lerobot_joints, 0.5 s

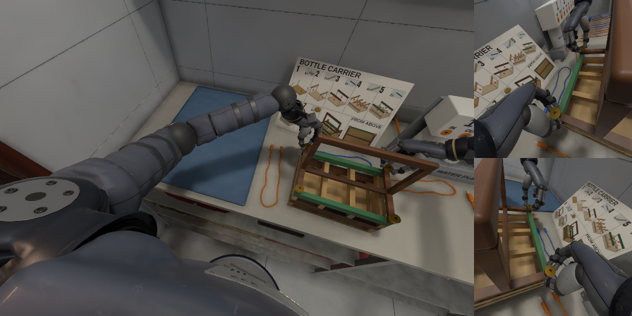R joints 53 35 -31 54 84 -86 -48, 615 -296 134, -23 15 -96, 57 82 0, 18, tips 14 29 124, 24 63 125, 6 63 124, -10 40 63, -21 40 57. L joints 56 17 -57 78 63 -63 10, 593 -29 136, -19 -20 -96, -75 66 1, 19, tips 15 -30 124, 24 -64 125, 6 -63 125, -10 -40 63, -21 -39 58. Torso joints 742. Base. Head 25 55. Camera 116 30 643, 52 24 -82, 42 -91 0
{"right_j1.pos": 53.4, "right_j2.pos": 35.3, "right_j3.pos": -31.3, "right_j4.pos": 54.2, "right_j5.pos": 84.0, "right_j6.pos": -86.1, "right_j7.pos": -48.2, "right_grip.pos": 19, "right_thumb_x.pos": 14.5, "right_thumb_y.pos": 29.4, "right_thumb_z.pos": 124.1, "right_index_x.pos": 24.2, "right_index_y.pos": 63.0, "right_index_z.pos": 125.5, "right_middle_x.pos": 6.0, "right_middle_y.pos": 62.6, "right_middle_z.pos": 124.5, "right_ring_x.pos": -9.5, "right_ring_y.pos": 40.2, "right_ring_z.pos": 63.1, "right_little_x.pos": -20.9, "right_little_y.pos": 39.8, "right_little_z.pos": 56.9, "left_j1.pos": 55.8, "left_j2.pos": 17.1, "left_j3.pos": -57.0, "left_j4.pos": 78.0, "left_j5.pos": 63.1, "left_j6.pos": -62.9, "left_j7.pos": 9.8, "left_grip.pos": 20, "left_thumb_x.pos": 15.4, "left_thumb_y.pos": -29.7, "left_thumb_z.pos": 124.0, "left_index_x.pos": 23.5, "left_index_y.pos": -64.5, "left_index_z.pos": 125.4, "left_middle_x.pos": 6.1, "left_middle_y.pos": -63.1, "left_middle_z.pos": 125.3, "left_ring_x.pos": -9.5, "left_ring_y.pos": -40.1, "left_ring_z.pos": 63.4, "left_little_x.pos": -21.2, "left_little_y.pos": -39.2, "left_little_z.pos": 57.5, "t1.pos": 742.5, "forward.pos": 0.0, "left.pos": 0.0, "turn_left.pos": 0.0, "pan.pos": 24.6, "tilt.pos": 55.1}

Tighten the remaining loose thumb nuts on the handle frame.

{"right_j1.pos": 35.4, "right_j2.pos": 45.1, "right_j3.pos": -26.7, "right_j4.pos": 87.4, "right_j5.pos": 61.0, "right_j6.pos": -64.2, "right_j7.pos": 13.4, "right_grip.pos": 3, "right_thumb_x.pos": 16.4, "right_thumb_y.pos": 41.3, "right_thumb_z.pos": 121.2, "right_index_x.pos": 23.1, "right_index_y.pos": 56.7, "right_index_z.pos": 123.7, "right_middle_x.pos": 5.9, "right_middle_y.pos": 58.8, "right_middle_z.pos": 123.5, "right_ring_x.pos": -9.5, "right_ring_y.pos": 40.2, "right_ring_z.pos": 58.3, "right_little_x.pos": -21.1, "right_little_y.pos": 40.9, "right_little_z.pos": 52.8, "left_j1.pos": 66.5, "left_j2.pos": 2.8, "left_j3.pos": -55.5, "left_j4.pos": 41.6, "left_j5.pos": 88.3, "left_j6.pos": -81.5, "left_j7.pos": -50.5, "left_grip.pos": 4, "left_thumb_x.pos": 15.4, "left_thumb_y.pos": -39.1, "left_thumb_z.pos": 121.7, "left_index_x.pos": 22.5, "left_index_y.pos": -59.7, "left_index_z.pos": 124.5, "left_middle_x.pos": 6.1, "left_middle_y.pos": -59.1, "left_middle_z.pos": 123.3, "left_ring_x.pos": -9.5, "left_ring_y.pos": -40.0, "left_ring_z.pos": 58.8, "left_little_x.pos": -20.6, "left_little_y.pos": -39.2, "left_little_z.pos": 54.0, "t1.pos": 742.5, "forward.pos": 0.0, "left.pos": 0.0, "turn_left.pos": 0.0, "pan.pos": 24.7, "tilt.pos": 54.9}
